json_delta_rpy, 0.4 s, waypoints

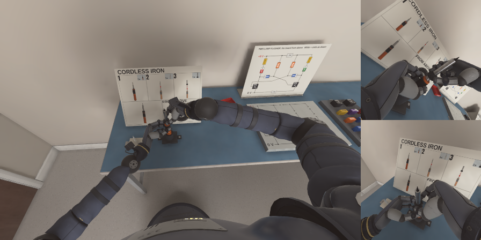R 499 -8 160, -3 54 -84, 100 7 0, 10, tips 15 29 124, 16 63 125, 6 45 63, -10 42 56, -22 41 51. L 498 -6 112, 27 -96 0, -96 -27 0, 17, tips 15 -31 124, 21 -62 125, 4 -63 125, -12 -64 121, -28 -58 108. Base. Head -8 53. Camera 124 -12 642, 60 -8 -80, -14 -99 0

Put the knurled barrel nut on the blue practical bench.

{"right": {"position": {"x": -9.7, "y": 5.4, "z": 102.0}, "rotation": {"roll": 0.2, "pitch": 0.4, "yaw": 0.8}, "grip": 0.00, "thumb": {"thumb_x": 1.0, "thumb_y": 15.7, "thumb_z": -4.7}, "index": {"index_x": 1.5, "index_y": -13.8, "index_z": -4.7}, "middle": {"middle_x": 0.0, "middle_y": 0.2, "middle_z": -0.2}, "ring": {"ring_x": -0.1, "ring_y": -0.5, "ring_z": 0.4}, "little": {"little_x": 0.5, "little_y": -0.5, "little_z": 0.0}}, "left": {"position": {"x": -1.2, "y": 3.3, "z": -0.6}, "rotation": {"roll": -0.2, "pitch": 0.2, "yaw": 0.0}, "grip": 0.02, "thumb": {"thumb_x": 2.9, "thumb_y": -30.6, "thumb_z": -12.9}, "index": {"index_x": -1.1, "index_y": 17.4, "index_z": -6.8}, "middle": {"middle_x": 0.4, "middle_y": 10.1, "middle_z": -4.7}, "ring": {"ring_x": 0.2, "ring_y": 3.2, "ring_z": -1.0}, "little": {"little_x": 1.0, "little_y": 1.0, "little_z": 0.0}}, "head": {"pan": 0.1, "tilt": -0.1}}
